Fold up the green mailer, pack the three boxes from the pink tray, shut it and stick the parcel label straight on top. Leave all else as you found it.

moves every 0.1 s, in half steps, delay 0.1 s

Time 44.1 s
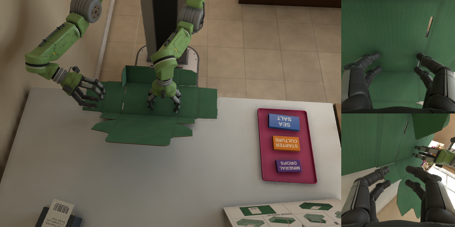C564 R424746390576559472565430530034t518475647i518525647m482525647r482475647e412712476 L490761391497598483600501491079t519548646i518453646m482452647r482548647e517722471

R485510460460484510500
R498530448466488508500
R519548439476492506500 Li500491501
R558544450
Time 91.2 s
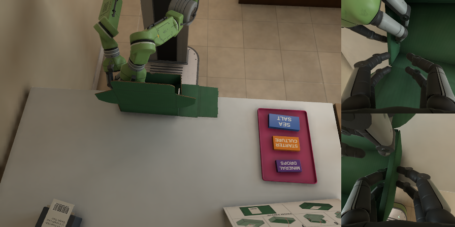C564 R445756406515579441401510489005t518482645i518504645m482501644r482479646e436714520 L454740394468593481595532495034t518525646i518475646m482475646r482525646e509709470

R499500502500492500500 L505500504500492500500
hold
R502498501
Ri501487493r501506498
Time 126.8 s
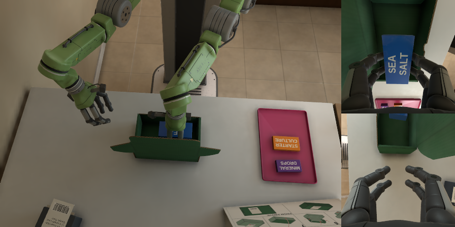C564 R439724362539589478493479402032t519476647i518524647m482524647r482476647e449682444 L499738353501600501507499600052t518533646i518465646m482465646r482533646e536675421

L489496501
hold
hold
hold
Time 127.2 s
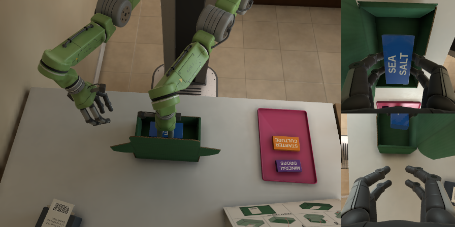C564 R439724362539589478493479402032t519476647i518524647m482524647r482476647e449682444 L493737353501600500507500600052t518533646i518465646m482465646r482533646e533673420

hold
hold
L504498501
hold
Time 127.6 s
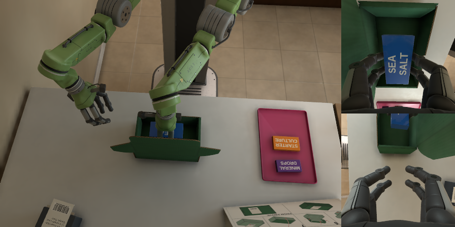C564 R438724362539589478493479402032t519476647i518524647m482524647r482476647e449682444 L493738353500600500507500600052t518533646i518465646m482465646r482533646e533674420

L506498502
hold
hold
hold
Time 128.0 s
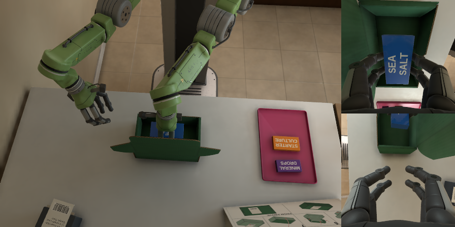C564 R439724362539589478493479402032t519476647i518524647m482524647r482476647e449682444 L494738353500600500507500600052t518533646i518465646m482465646r482533646e534674420

L503528500
L504560498
L504574498
L503572497
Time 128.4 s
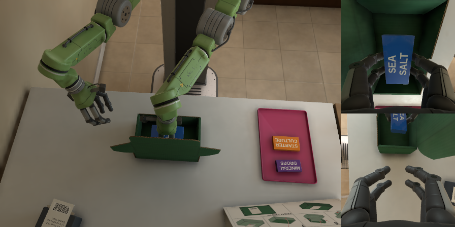C564 R439724362539589478493479402032t519476647i518524647m482524647r482476647e449682444 L494746353500600500507500600052t518533646i518465646m482465646r482533646e533676419

L503572500
L503566503
L503546503
L500524503
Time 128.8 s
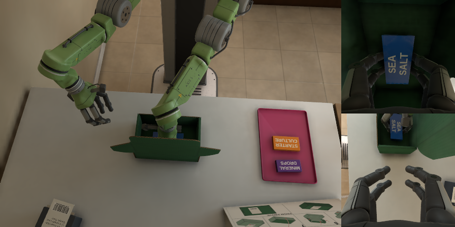C564 R439724362539589478493479402032t519476647i518524647m482524647r482476647e449682444 L494761352501600501507499600052t518533646i518465646m482465646r482533646e533682417

L500508503
L503508505
hold
hold
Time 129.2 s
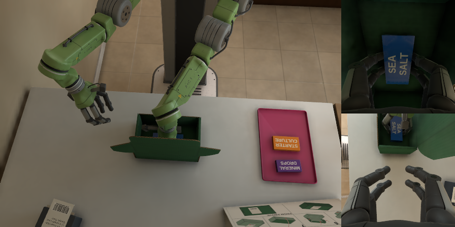C564 R439724362539589478493479402032t519476647i518524647m482524647r482476647e449682444 L494762352500600500507500600052t518533646i518465646m482465646r482533646e532683417

Lt500482496i500526494m500526494r500475494
Lt500494499i500509499m500509499r500491499
Lt500501500i500499500m500499500r500501500
Lt500501500i500499500m500499500
L503510505t500502500i500499500m500499500r500502500
Lt500502500i500498500m500498500r500502500
Lt500506500i500494500m500495500r500506501
Lt500507500i500493500m500493500r500507501
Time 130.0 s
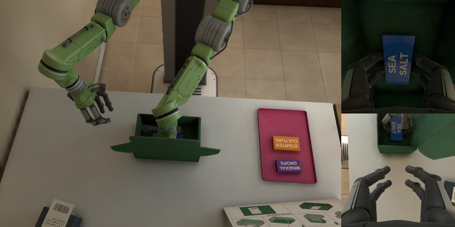C564 R439724362539589478493479402032t519476647i518524647m482524647r482476647e449682444 L494762352500600499507501600056t518536646i518463646m482463646r482535645e532683417

Lt500508501i500493501m500493501r500508502
Li500494501m500494501r500510502
Lt500503501m500495501r500510502
Lt500501500r500511501
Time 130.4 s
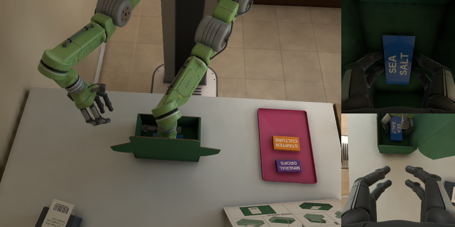C564 R439724362539589478493479402032t519476647i518524647m482524647r482476647e449682444 L494762351500600499507501600070t518543647i518457646m482458646r482537646e532683417

Re500498497 L503502508t500499500i500500501m500499500r500508501e503524505
L503462508t500497500i500504500m500504500r500500501e506514511
L506416508t500492499i500513499m500513499r500489499
L513390506t500487498i500521497m500522497r500477496
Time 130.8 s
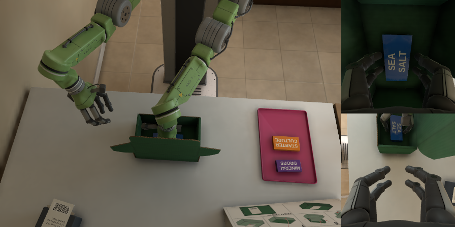C564 R438724362539589478493479402032t519476647i518524647m482524647r482476647e449682444 L494756352500600500507500600068t518542647i518458647m482458647r482541647e533685418

L530402511t500501500i500499500m500499500r500503500
L564432506m500492501
L598468501t500507501
L615490500r500506500
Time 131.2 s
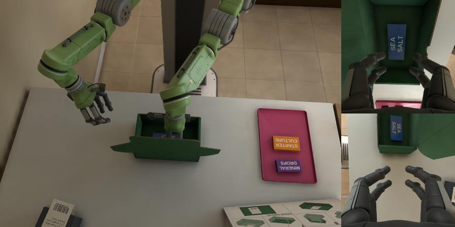C564 R438724362539589478493479402032t519476647i518524647m482524647r482476647e449681444 L503739353500600499507501600062t518540647i518462647m482462647r482538647e538680422

L619496498
L618498500i500499500
L616498501e549514508
L615496500e547514507
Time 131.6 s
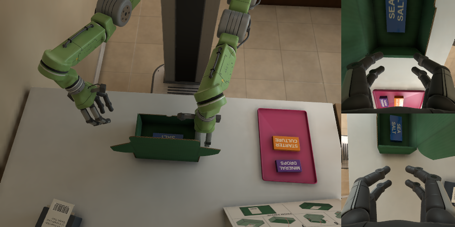C564 R439724362539589478493479402032t519476647i518524647m482524647r482476647e449681444 L528738352499600499507501600066t518541647i518459647m482459647r482541647e550683426

L615498500e546510503
L613498498e544508501
Re500500497 L615502500e544508499
L613504498
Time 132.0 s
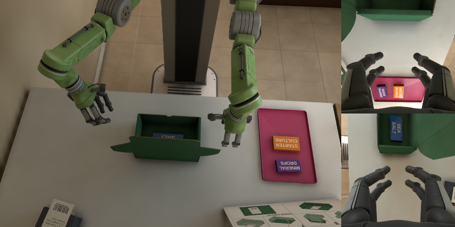C564 R439724362539589478493479402032t519476647i518524647m482524647r482476647e449682444 L552738351499600500507500600066t518541647i518459647m482459647r482541647e560685427

L613506498
L613508498
L613510498
L612510497
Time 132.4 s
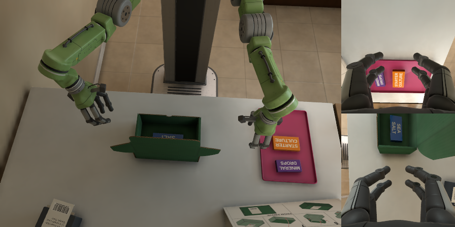C564 R439724362539589478493479402032t519476647i518524647m482524647r482476647e449682444 L577740350499600500507500600066t518541647i518459647m482459647r482541647e569687427

L612510497
L609510497
L602508499
L574506501
